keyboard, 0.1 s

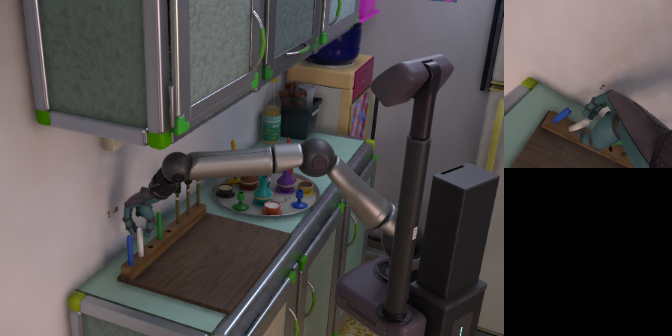R -275 852 1466, 0 100 0, -88 0 47, 26, tips 15 26 125, 24 67 126, 7 67 126, -10 40 66, -21 39 60. Base. Camera 976, 1 41 91, 100 -3 0

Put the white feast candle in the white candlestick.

> f2 x10 index 0 -1 0 middle 0 -1 0
